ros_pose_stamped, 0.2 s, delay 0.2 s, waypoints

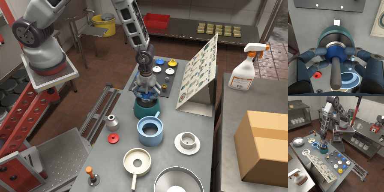R 548 -350 896, 0 0 -100, 71 -71 1, 39, tips 19 -28 130, 18 27 130, -18 26 130, -18 -27 130. Base. Camera 153 -955 1625, 37 60 -71, 83 -55 -3
pose: {position: {x: 0.5482, y: -0.3503, z: 0.8958}, orientation: {x: 0.924, y: 0.381, z: 0.001, w: 0.002}}
gripper: {position: 0.0386}
thumb: {thumb_x: 0.0187, thumb_y: -0.0280, thumb_z: 0.1303}
index: {index_x: 0.0184, index_y: 0.0266, index_z: 0.1300}
middle: {middle_x: -0.0184, middle_y: 0.0260, middle_z: 0.1302}
ring: {ring_x: -0.0184, ring_y: -0.0272, ring_z: 0.1304}
base: {forward: 0.0000, left: 0.0000, turn_left: 0.000}

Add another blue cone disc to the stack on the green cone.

pose: {position: {x: 0.5483, y: -0.3503, z: 0.9004}, orientation: {x: 0.922, y: 0.388, z: 0.003, w: 0.003}}
gripper: {position: 0.0409}
thumb: {thumb_x: 0.0187, thumb_y: -0.0290, thumb_z: 0.1303}
index: {index_x: 0.0184, index_y: 0.0276, index_z: 0.1300}
middle: {middle_x: -0.0184, middle_y: 0.0270, middle_z: 0.1302}
ring: {ring_x: -0.0184, ring_y: -0.0281, ring_z: 0.1304}
base: {forward: 0.0004, left: 0.0002, turn_left: 0.000}
